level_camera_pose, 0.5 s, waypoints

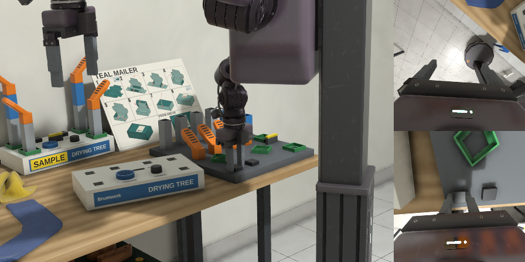R 90 577 1709, 0 100 0, 76 0 65, 31. L -233 184 1110, 0 100 0, 36 0 93, 110. Base. Camera 616, -1 26 96, 100 4 0
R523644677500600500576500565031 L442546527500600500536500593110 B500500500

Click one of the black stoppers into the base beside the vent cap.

R521638677500600500576500565001
